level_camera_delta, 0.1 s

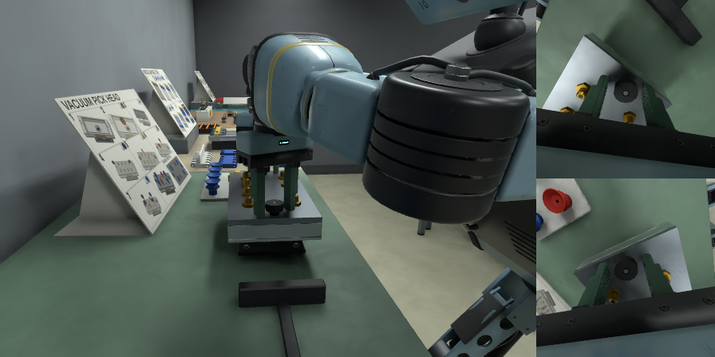R -10 203 799, 0 100 0, 99 0 -13, 46. L 11 204 556, 0 100 1, -86 0 -52, 46. Base. Camera 309, 0 28 96, 100 0 0

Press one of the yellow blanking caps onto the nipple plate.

R500501500 L500500500500500500500
